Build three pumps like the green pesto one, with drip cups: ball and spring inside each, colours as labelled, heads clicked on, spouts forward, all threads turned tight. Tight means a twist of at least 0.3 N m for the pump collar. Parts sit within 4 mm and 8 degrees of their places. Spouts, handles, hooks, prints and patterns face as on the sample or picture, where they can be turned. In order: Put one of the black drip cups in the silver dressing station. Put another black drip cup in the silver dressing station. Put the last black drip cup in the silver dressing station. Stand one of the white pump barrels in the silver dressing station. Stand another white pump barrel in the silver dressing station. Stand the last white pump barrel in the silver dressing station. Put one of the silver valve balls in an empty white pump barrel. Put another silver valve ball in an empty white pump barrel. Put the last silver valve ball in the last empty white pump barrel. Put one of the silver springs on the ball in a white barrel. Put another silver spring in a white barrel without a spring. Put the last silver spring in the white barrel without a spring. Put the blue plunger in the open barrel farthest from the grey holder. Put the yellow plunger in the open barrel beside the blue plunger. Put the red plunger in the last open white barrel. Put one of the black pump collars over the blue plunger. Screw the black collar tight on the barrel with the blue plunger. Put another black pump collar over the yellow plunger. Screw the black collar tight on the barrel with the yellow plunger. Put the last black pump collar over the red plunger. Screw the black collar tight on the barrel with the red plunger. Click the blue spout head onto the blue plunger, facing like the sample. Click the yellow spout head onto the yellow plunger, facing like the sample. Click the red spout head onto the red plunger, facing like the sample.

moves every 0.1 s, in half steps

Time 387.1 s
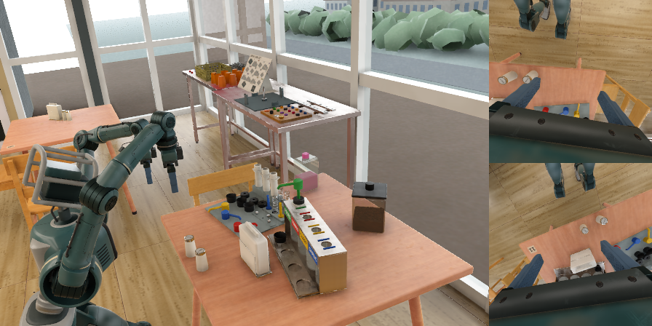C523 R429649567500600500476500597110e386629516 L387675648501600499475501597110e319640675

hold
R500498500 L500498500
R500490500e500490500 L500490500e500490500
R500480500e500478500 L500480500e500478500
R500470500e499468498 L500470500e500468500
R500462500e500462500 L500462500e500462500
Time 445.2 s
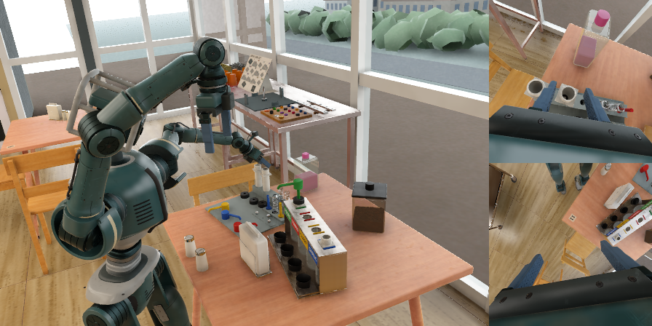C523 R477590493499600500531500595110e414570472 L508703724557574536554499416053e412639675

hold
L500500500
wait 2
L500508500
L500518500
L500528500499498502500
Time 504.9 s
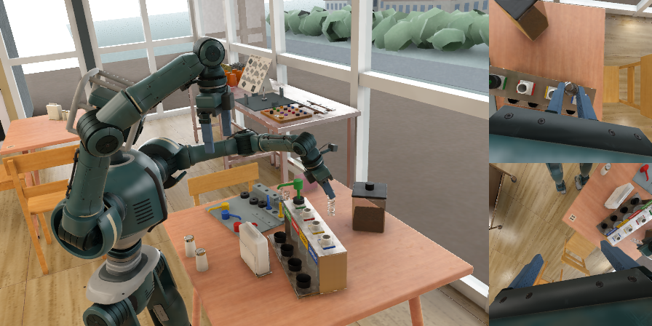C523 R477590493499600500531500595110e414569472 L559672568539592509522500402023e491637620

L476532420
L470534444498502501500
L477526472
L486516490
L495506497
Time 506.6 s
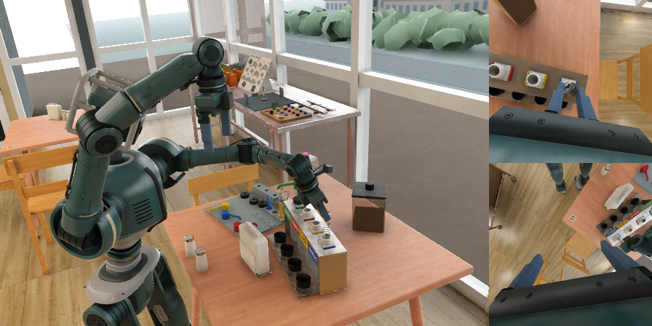C523 R477590493500600500531500595110e414569472 L553683555540591509522500402024e492642613

L501514502501500504497
hold
L501512502501500502500
hold
hold
L501502502
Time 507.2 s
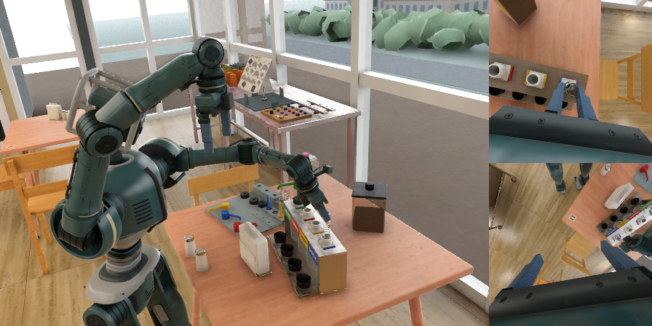C523 R477590493500600500531500595110e414569472 L553683555540591509522500402023e492642613

L501494502
L502488499
L499484498
L500488500
hold
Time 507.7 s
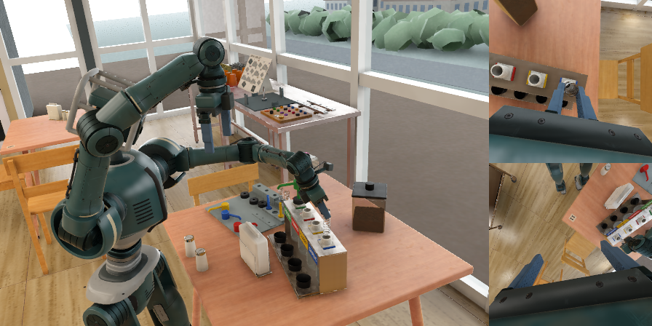C523 R477590493499600500531500595110e414569472 L553681555539592509522500402023e493641613

hold
L500500500
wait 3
L498506499501498502500
L498512499501496502500
L498516499
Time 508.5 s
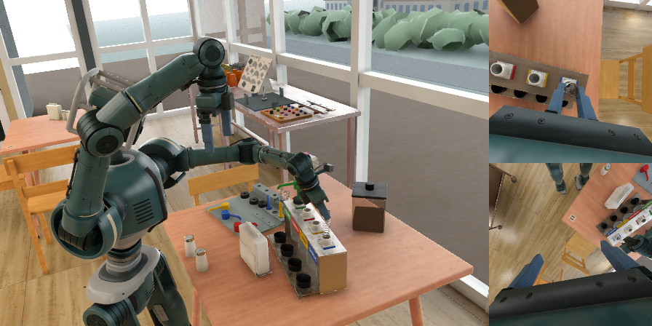C523 R477590493499600500531500595110e414569472 L553682555538592510524501403023e493642612

L500512500
L500512500
L500514500
L500516500
hold
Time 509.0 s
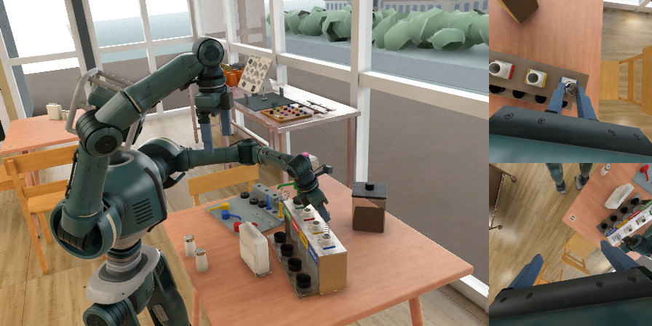C523 R477590493500600500531500595110e414569472 L552683555539592510524501403023e493642612

hold
L501506502
L501496502
L501490502
L500486500
L500490500
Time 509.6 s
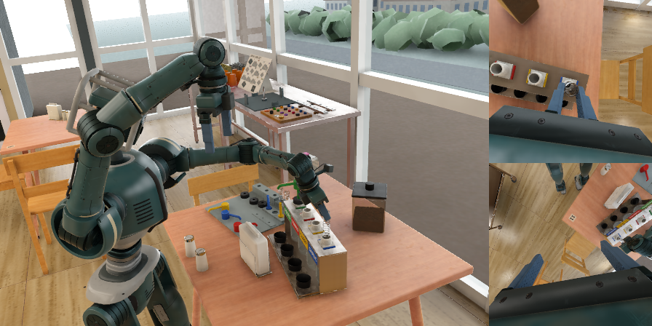C523 R477590493499600500531500595110e414569472 L553682555538592510524501403023e493642612

hold
L500498500
hold
hold
hold
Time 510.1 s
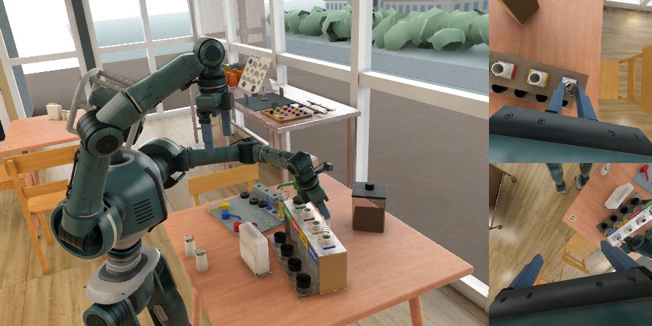C523 R477590493499600500531500595110e414569472 L552681555538592510524501403023e493641612

hold
L499504498498500501500
L499506498496498501500e499496504
L500508500
L500510500
L500516500
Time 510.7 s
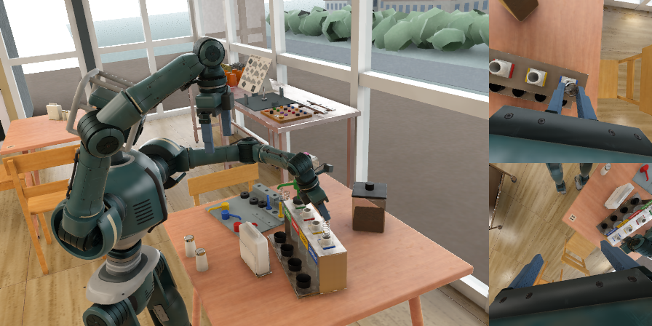C523 R477590493499600500531500595110e414570472 L552683555537592509525499403023e493641613

L500516500
L500510500
hold
hold
L500516500
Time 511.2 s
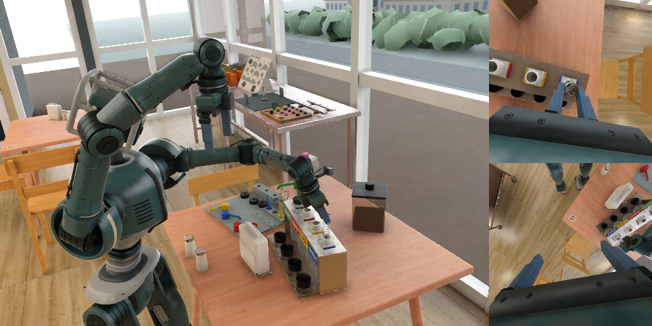C523 R477590493499600500531500595110e414570472 L552685555537592509525499403023e493642613

L500534500
L500554500
L500562500
L500552500
L500534500
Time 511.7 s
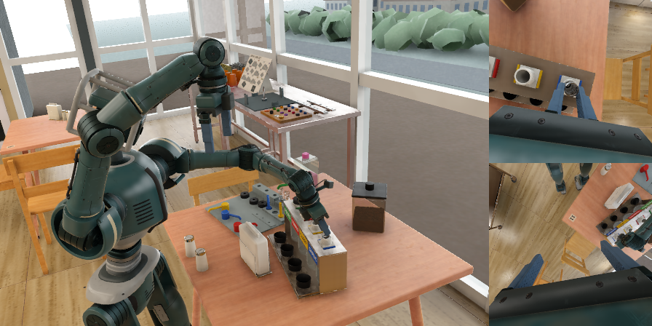C523 R477590493499600500531500595110e414570472 L552697555537592509525500403023e492648613

L499518498
L499510498
L500504500
hold
hold
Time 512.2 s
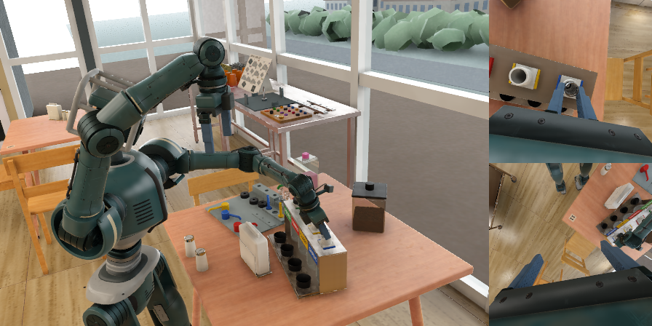C523 R477590493499600500531500595110e414570472 L552700555537592509525499403023e492649613

hold
L500500500499500498512
hold
hold
hold
L502494499
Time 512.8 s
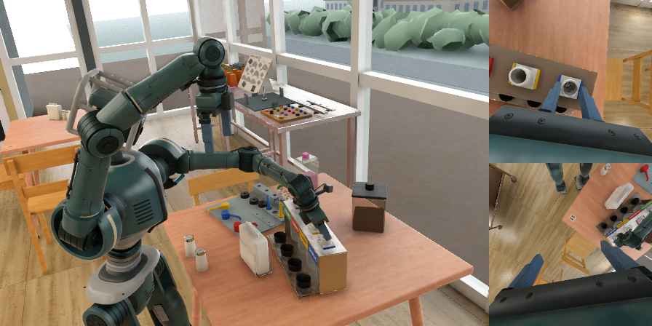C523 R477590493499600500531500595110e414570472 L552700555538592509525499403035e492650613

L502486501
L511470507
L523456520499500502500
L534450544499498502500
L537454572501494502500
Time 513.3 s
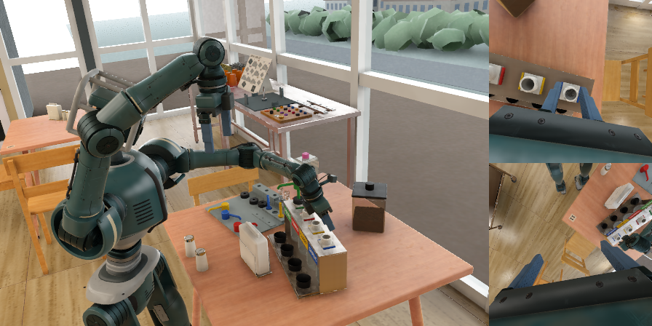C523 R477590493499600500531500595110e414570472 L557692559537592508525499403035e492646615

L533460594499492504500
L526472605499492504500
L519482609499492504500e480484558
L511490612499492504500
L507494613499492504500
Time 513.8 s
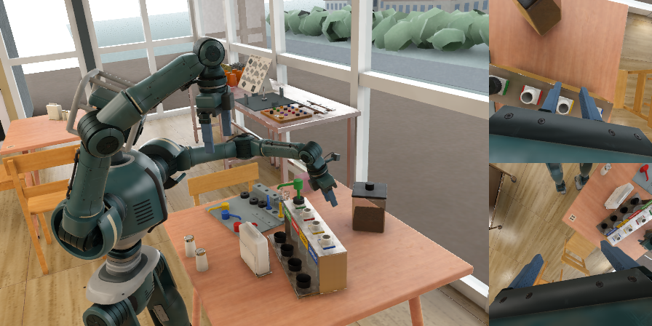C523 R477590493499600500531500595110e414570472 L563685586533594510532499405035e488642628

L505498611499492504500
L502504610499492504500
L498508611499492504500
L496510612499492502500
L495512612499492502500
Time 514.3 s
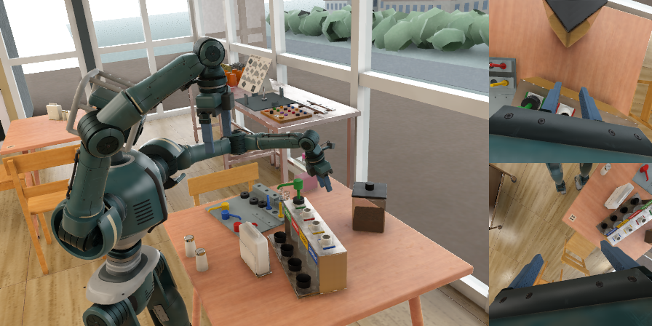C523 R477590493499600500531500595110e414570472 L563686616529595511539499408035e480642642

L490516612499492504500
L487520608499492504500
L485522609499492504500e469494535
L483522608499492502500e472494532
L480524606499492502500
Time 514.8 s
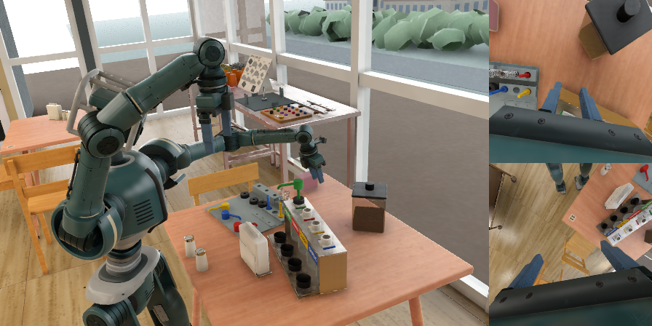C523 R477590493499600500531500595110e414570472 L560691645525596512546499411035e472642651

L475532604499492504500
L471536603499492504500
L466538600497492503500
L460542596497492503500
L452546590499492504500
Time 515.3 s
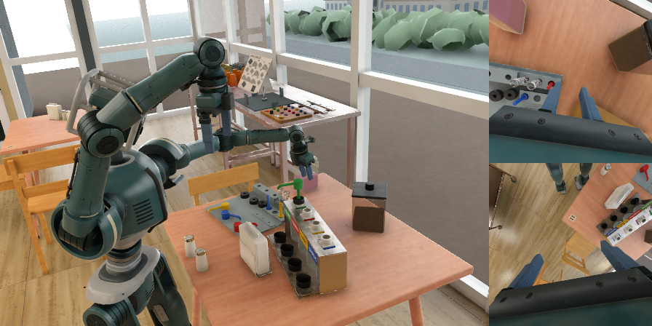C523 R477590493499600500531500595110e414570472 L551700672521597512552499415035e465644657

L444554578499494504500
L434560566499494502500
L433560548499494502500
L435554526499496502500
L450542509
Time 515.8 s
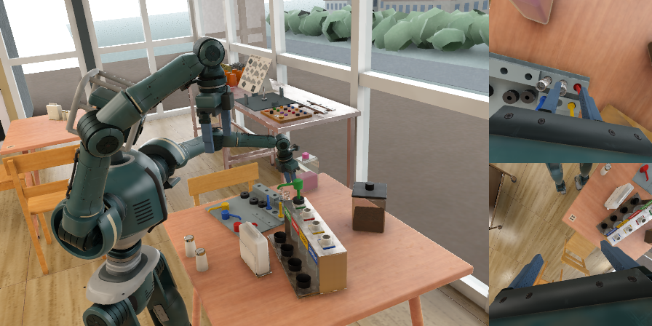C523 R477590493499600500531500595110e414570472 L535715688518598512556500417035e454645665

L469524501
L487510498
L496504499
hold
hold
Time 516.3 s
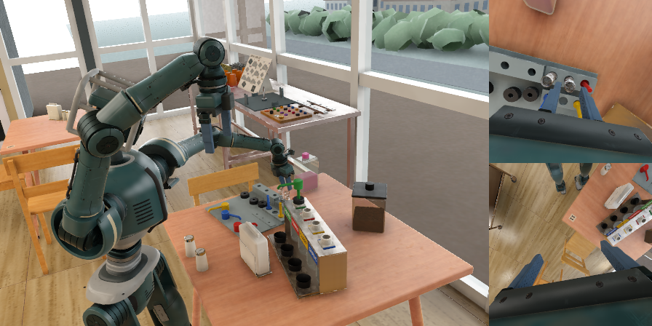C523 R477590493499600500531500595110e414570472 L531718688517598512556500417035e450644667

hold
hold
L500510500500498500500
L500520500
L498530501
L500530500500500500495
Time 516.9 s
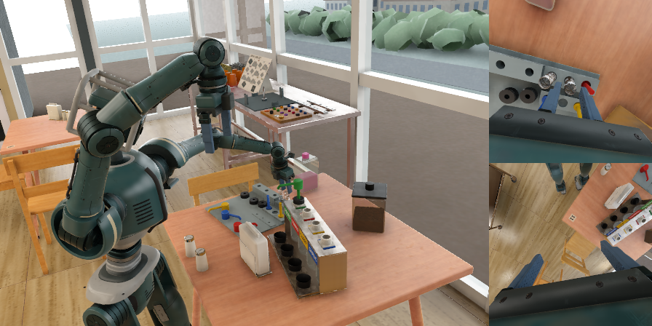C523 R477590493499600500531500595110e414570472 L530723688517598512557500418035e451645666

L500526500
L500520500
L500512500
L500508500
hold
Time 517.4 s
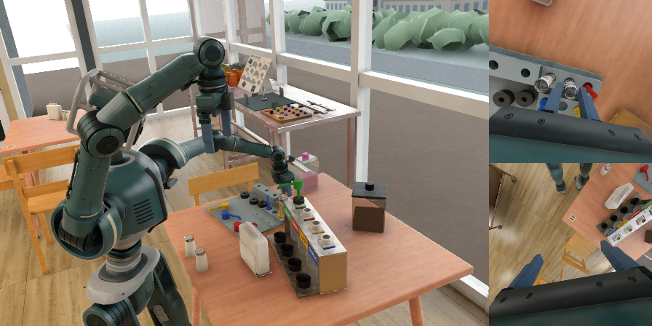C523 R477590493499600500531500595110e414570472 L531727688517598512557500418030e453646665

hold
L500500500500500500491
hold
hold
hold
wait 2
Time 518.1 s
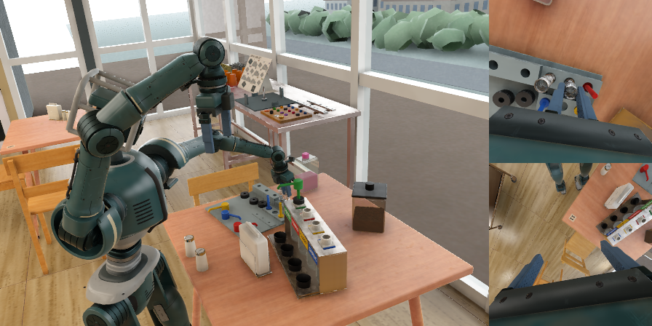C523 R477590493499600500531500595110e414570472 L531727688517598512557500418023e453647665

L500482500
L500466500
L500452500
L504446499
L510434493500502500500
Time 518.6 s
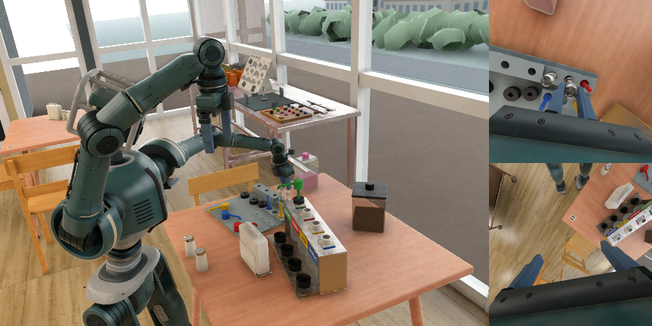C523 R477590493499600500531500595110e414570472 L531716688517598512557500418023e451644667

L520422483500506500500
L526414467500510500500
L529412451500512500500
L530418434500514500500
L531426424500514500500
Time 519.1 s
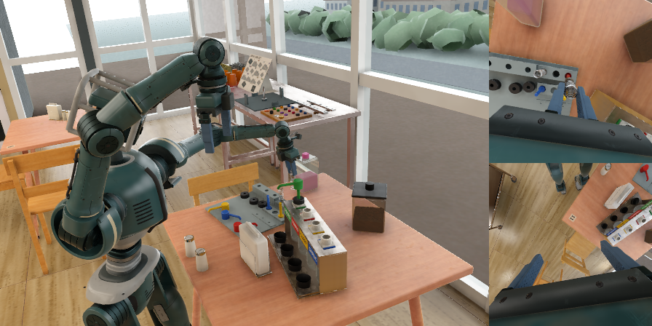C523 R477590493499600500531500595110e414570472 L538694675519598510548500412023e452642666

L529436416500514500500e529494487
L529442410500516500500e532494482
L528450406500516500500e537494478
L527456404500514500500
L525460403500514500500
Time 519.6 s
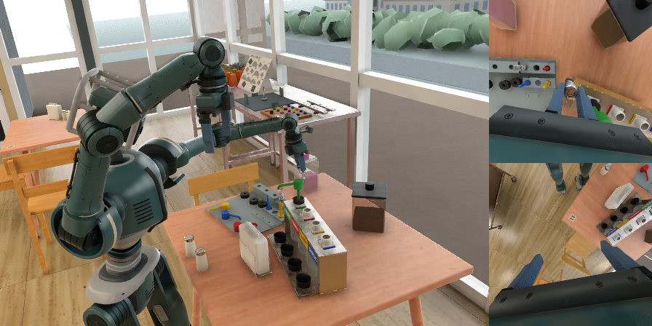C523 R477590493499600500531500595110e414569472 L545680651520598507536500407023e461640661

L524464399500514500500
L523468397500514500500
L520474396500514500500
L520476394500514500500
L517480392498516501500e547490454
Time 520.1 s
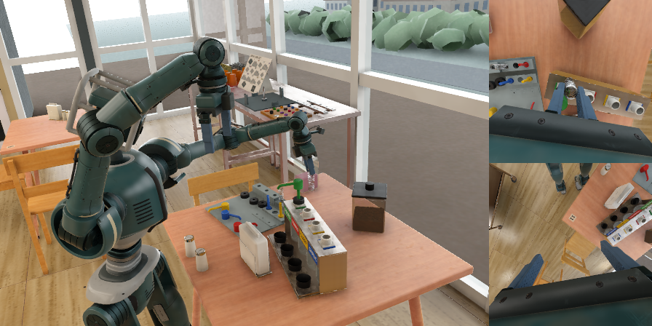C523 R477590493499600500531500595110e414569472 L551673623520598505523500403023e473640651

L515484391498516501500
L513490392500514500500
L509496391500514500500
L505500392500514500500
L496510392500514500500
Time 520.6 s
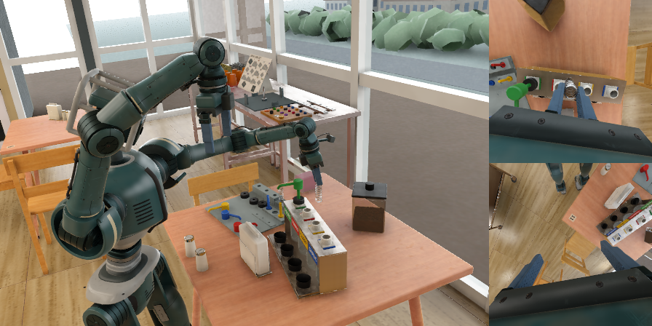C523 R477590493499600500531500595110e414570472 L553671594520598502510500401023e483639637

L489520397498514501500
L479532418498510501500
L473536446
L477528473500502500500e499506502
L484516490
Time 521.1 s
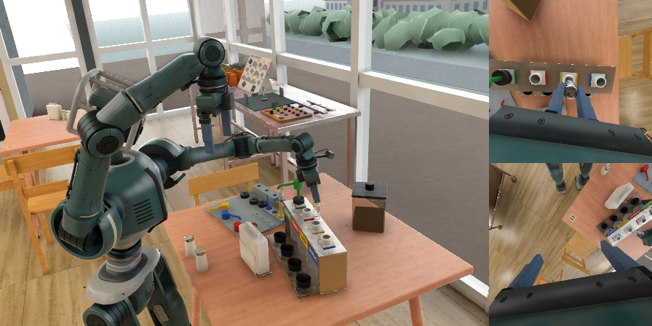C523 R477590493499600500531500595110e414570472 L548679578520598501504500400023e487642630

hold
hold
hold
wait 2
L501506502
L501514502500498500500
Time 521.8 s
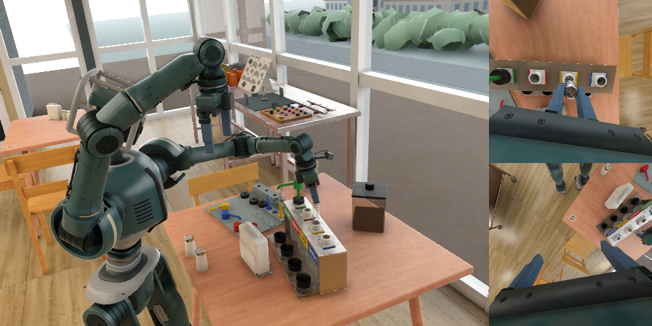C523 R477590493499600500531500595110e414570472 L548680578520598500504500400023e486642631

L501516502
L500514500
L500516500
L500516500
L500510500
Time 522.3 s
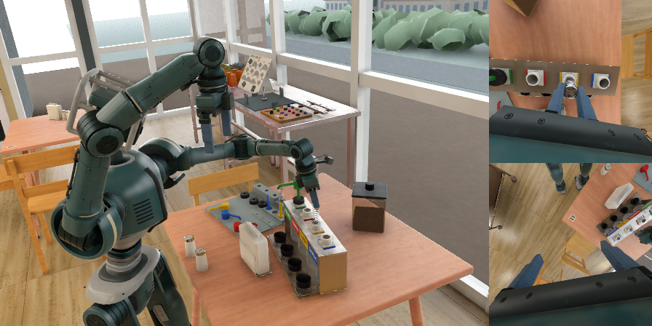C523 R477590493499600500531500595110e414570472 L548684579520598501505500400023e486644631

hold
hold
L500516500
L500534500
L500554500
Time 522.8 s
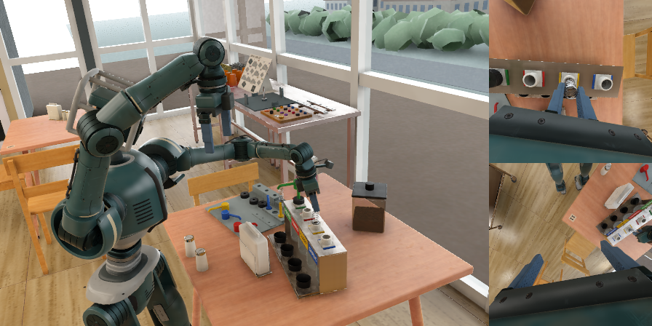C523 R477590493499600500531500595110e414570472 L548689578520598501505500400023e486646631

L500562500
L500552500
L500534500
L500518500
L500510500
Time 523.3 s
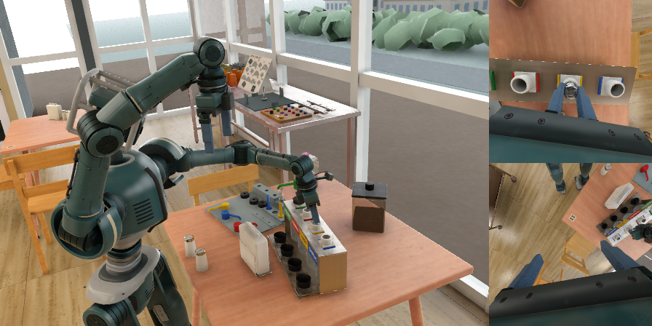C523 R477590493499600500531500595110e414570472 L548699579520598501505500400023e485650632

hold
hold
L500500500
hold
L500500500500500500512
hold
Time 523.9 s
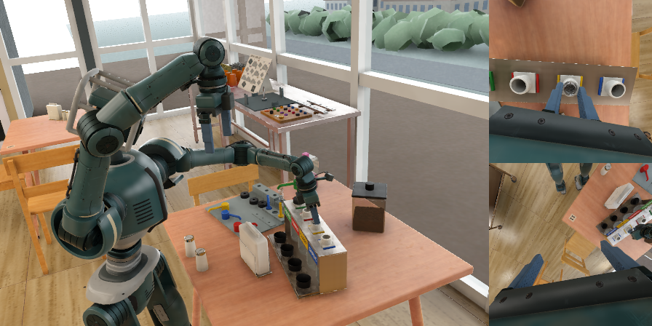C523 R477590493499600500531500595110e414570472 L548699579520598501505500400033e485651632

hold
hold
L500498500
L500484500
L499464502500500500507
L499434511499498498500
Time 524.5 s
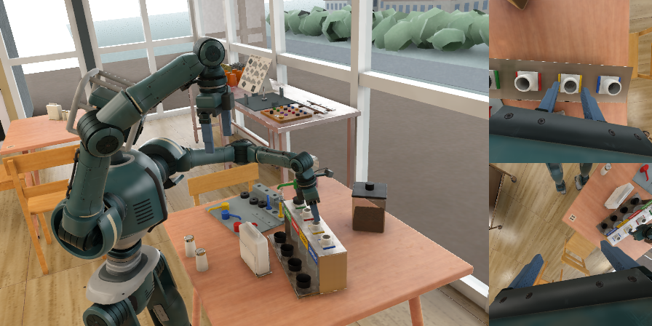C523 R477590493499600500531500595110e414570472 L548694579520598501505500400042e485649632

L497412524499494498500
L491408547501492496500
L486416565501492496500
L484436586501490496500
L482454599501490496500
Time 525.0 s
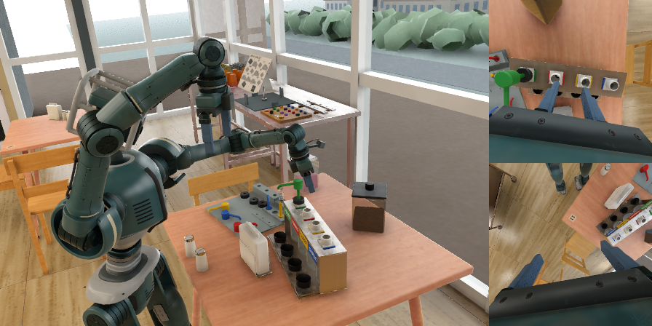C523 R477590493499600500531500595110e414570472 L545673595524597502513499401042e480642641

L480476606501490496500e448482568
L479488609501490496500e441488566
L479500609501490496500e437496561
L479510609501490496500
L479518609503490495500
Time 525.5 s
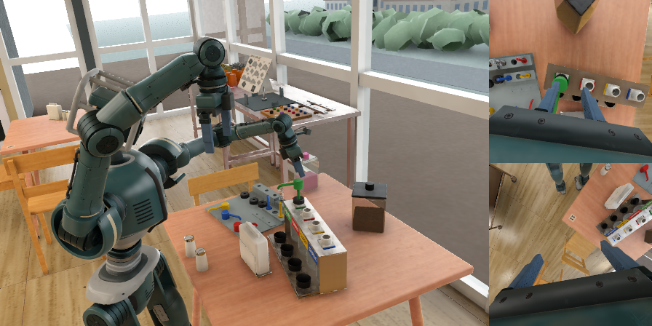C523 R477590493499600500531500595110e414570472 L539672624528596505522499402042e465640658

L479522609503492495500
L480526606501492496500
L480532604501490496500
L480538604501490498500
L479540603501490498500
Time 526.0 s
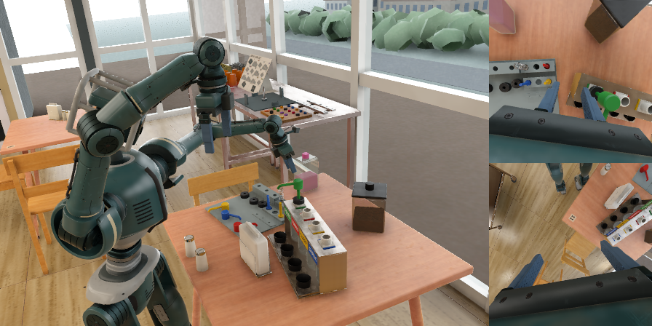C523 R477590493499600500531500595110e414570472 L534680652531595509530499405042e447638668

L480544600503490495500
L480548600503490495500
L482552598503490495500
L481556596503490495500
L482562591501490496500
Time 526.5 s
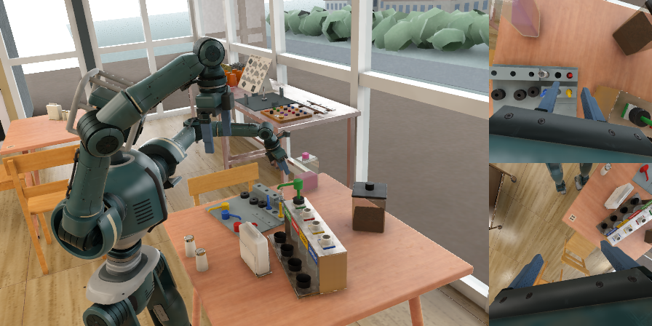C523 R477590493499600500531500595110e414570472 L529692676534593514537500407042e436635672

L483566587501490496500
L485572582503492495500e495508504
L485576574503492495500
L490574555
L492568536502496499500
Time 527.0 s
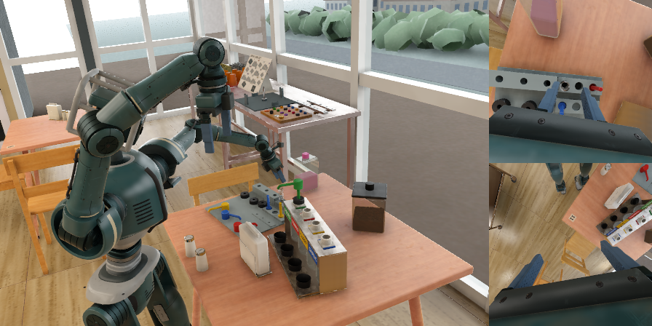C523 R477590493499600500531500595110e414570472 L525713697536591518544500410042e435636672

L496546516
L497524505
hold
L500502500
hold
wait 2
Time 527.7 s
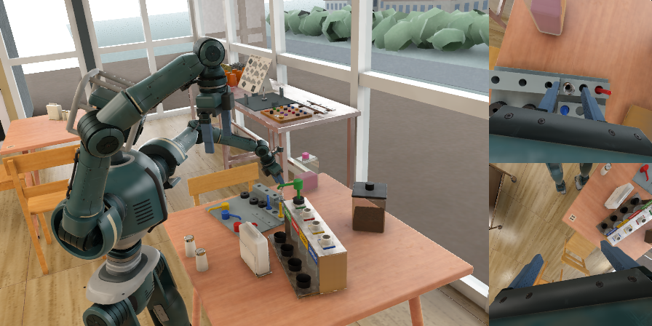C523 R477590493499600500531500595110e414570472 L524718698536591519545500411042e438637672

L500510500
L499522498
L499532498
L502532499499500498488
L500528500
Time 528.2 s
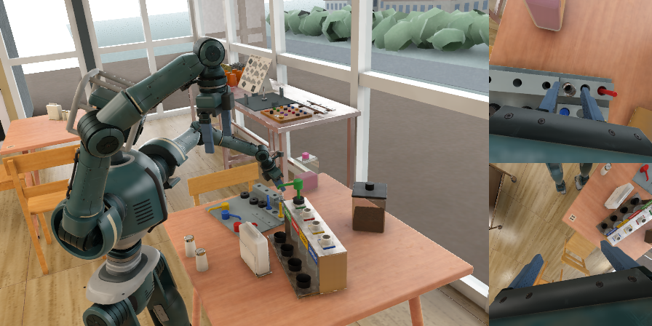C523 R477590493499600500531500595110e414570472 L524724698537591518545500411036e440639671

L500522500
L500514500
hold
L498502501
L500500500500500500491
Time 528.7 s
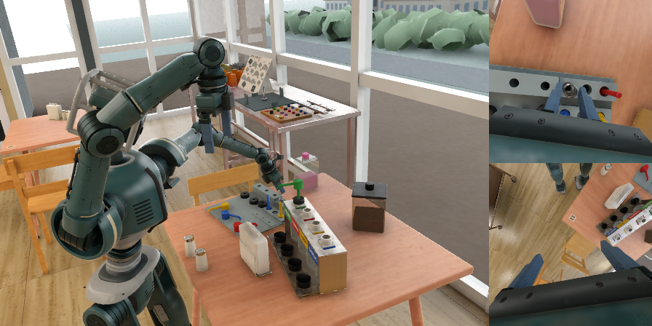C523 R477590493499600500531500595110e414570472 L524727698537591518545500411030e441640671

hold
hold
hold
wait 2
L500486500
L500470500
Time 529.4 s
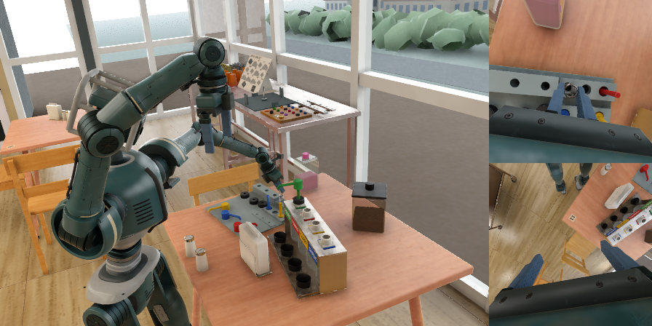C523 R477590493499600500531500595110e414570472 L524725698537591518545500411023e441639671

L500456500
L504452499
L516448499
L530444495
L544432480500504500500
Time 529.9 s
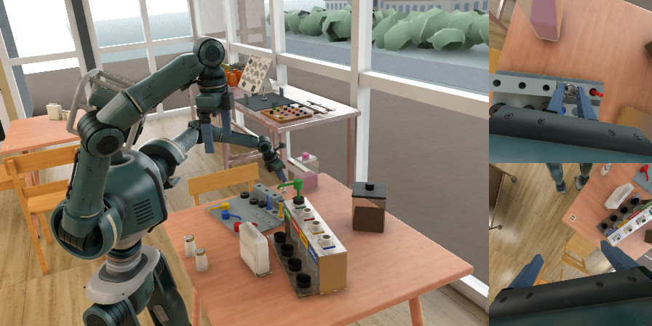C523 R477590493499600500531500595110e414570472 L529711697537591518545500411023e439638672

L552424465500506500500
L554424452500506500500
L553430440500506500500
L550436430500508500500
L550440424500508500500
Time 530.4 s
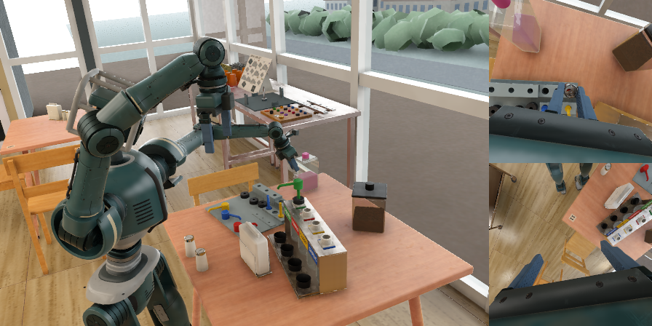C523 R477590493499600500531500595110e414570472 L542693682538591515539499408023e446639669

L548446418500506500500
L543452414500506500500
L539458409500506500500
L537460407500506500500e545496476
L533462404500506500500e546492473
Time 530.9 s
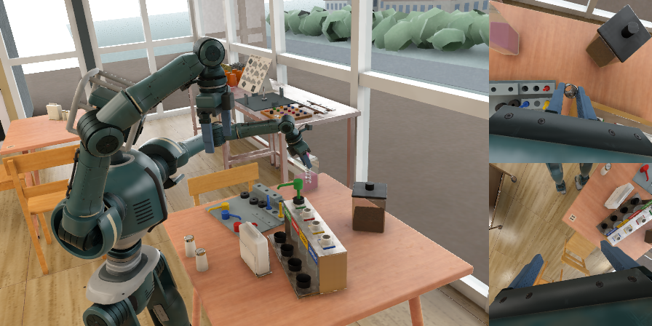C523 R477590493499600500531500595110e414570472 L553681659538591513534499406023e458640663

L529466401500508500500
L524472399500508500500
L521476397500506500500
L514480395500506500500
L508484395500506500500
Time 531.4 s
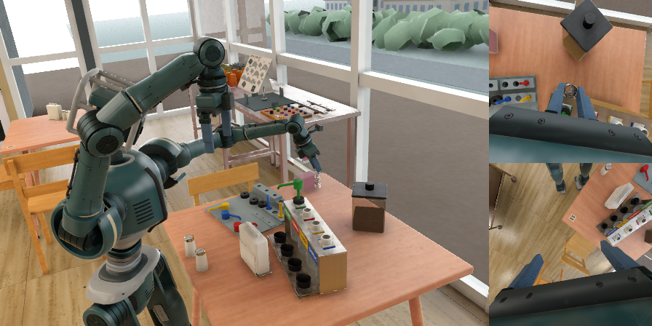C523 R477590493499600500531500595110e414570472 L559674631539592511528500404023e469639655

L495490395500508500500
L483498396500508500500
L464510402500506500500e513500488
L449518415500506500500e503498497
L442522440
